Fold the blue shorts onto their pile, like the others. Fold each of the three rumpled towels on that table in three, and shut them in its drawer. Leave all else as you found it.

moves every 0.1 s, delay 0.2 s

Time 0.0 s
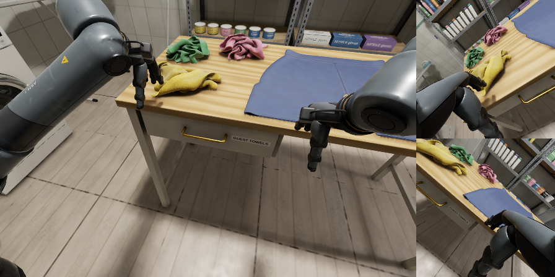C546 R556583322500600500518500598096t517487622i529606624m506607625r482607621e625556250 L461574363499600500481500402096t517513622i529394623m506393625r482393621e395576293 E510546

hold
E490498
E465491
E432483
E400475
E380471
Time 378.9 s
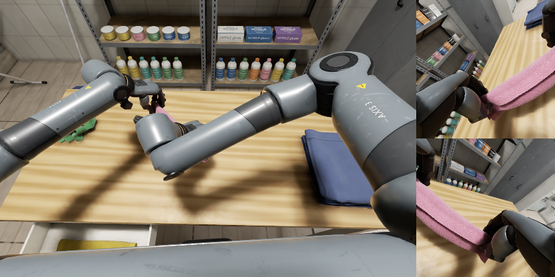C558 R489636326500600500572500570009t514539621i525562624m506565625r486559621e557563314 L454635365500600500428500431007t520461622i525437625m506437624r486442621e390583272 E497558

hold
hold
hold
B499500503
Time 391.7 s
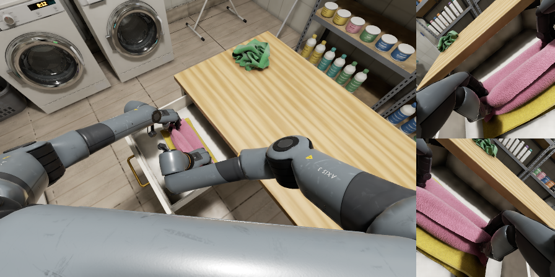C562 R491694322499600499582502557008t517539622i525563625m506564625r487557621e545599286 L462693365499600499417498444006t516462623i525440625m506439625r487446621e410598284 E505562

L500500500
hold
hold
hold
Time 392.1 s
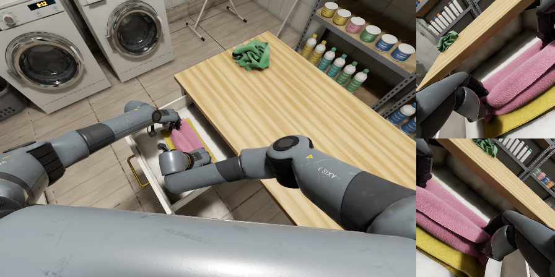C562 R491694321499600499582502557008t517539622i525563625m506564625r487557621e545599287 L462693365499600499417498444006t516462623i525440625m506439625r487446621e409598284 E505562

hold
L500501501
R501501500
hold
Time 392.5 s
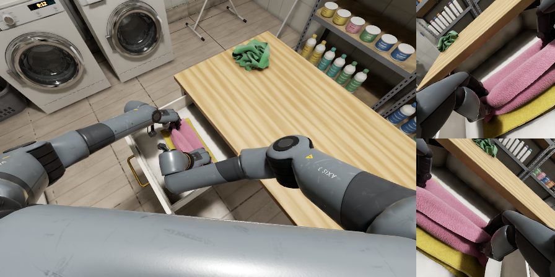C562 R491694321499600499582502557008t517539622i525563625m506564625r487557621e545599287 L462693365498600499417498444006t516462623i525440625m506439625r487446621e409598284 E505562

L501501500
Rt502516494i499487496m500492497r500501500 Lt503481492i499513495m500507497r500498500
Rt500502499i500494498m500496498r500504500 L500500500t502496498i500504498m500502499r499493500
Rt499492501i500500499m500499499r499506500 Lt501507501i500497500m500498500r499492500
Rt499491501i500500499 Lt501508501i500497500r499491500
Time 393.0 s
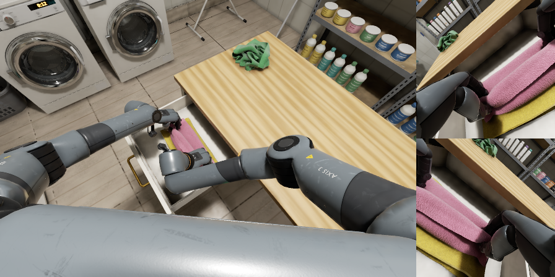C562 R491694321499600499582502557009t518539622i525563625m506564625r486558621e545599287 L462693365498600499417498444007t516462623i525440625m506438625r487445621e410598284 E505562

Rt499493502 Lt501507501i500497500m500498500
Rt500496501 Li500498500r500498500
Ri500500501 Lt500503500i500499500
Rt501497500i500502501m500503500r500503500 Lt500504500i500497500m500497500r500499500
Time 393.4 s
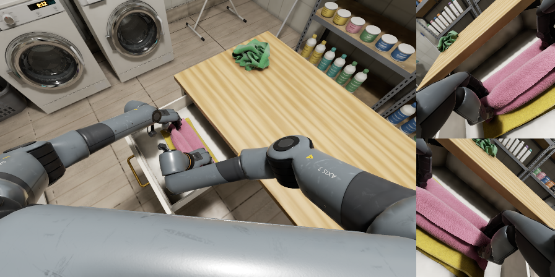C562 R491694321499600499582502557019t516528624i525564624m506563624r486563621e545599287 L462693365499600499417498444017t517471624i525437625m506437625r486436621e409598284 E505562

R499501500 Li500497500m500496500r500498500
Ri500502500r500503500 L499501499t500503500i500496500m500496500r500497500
R499500499t500497499i500504499m500503500r500503500 L498501499i500495500m500494500r500496500
R498500499 L499501499i501495500
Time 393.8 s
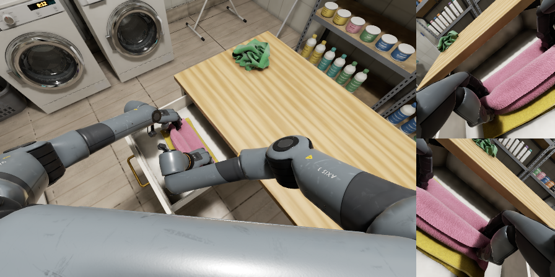C562 R491694321499600499582502557024t517525624i525565625m506566624r486566621e545599286 L462693365499600499417498444024t517475624i525434625m506434624r486435621e409598284 E505562

R498501499t500496499i500505500m500505500r500504500 L499501499t500502500i501493500m500493500r500496500
R498501499t500498500 L499501499
Rt500497500i500505500m500506500r500505500 L498501499t500504500i501493500m500493500r500495500
R499500499i500504500 Lr500497500
